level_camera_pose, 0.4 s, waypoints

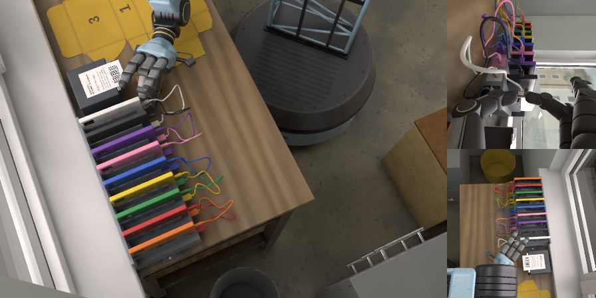R -203 1222 570, -24 3 -97, -5 -100 -2, 13, tips 0 -19 158, 30 102 173, 0 17 161, -30 101 174. Camera 2052, 0 94 34, 100 0 0
R449806392476503403495400498013t500500500i500500500m500500500r500500500

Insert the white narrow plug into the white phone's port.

R450805394476503403495400498021t500494500i500522485m500505499r500523484
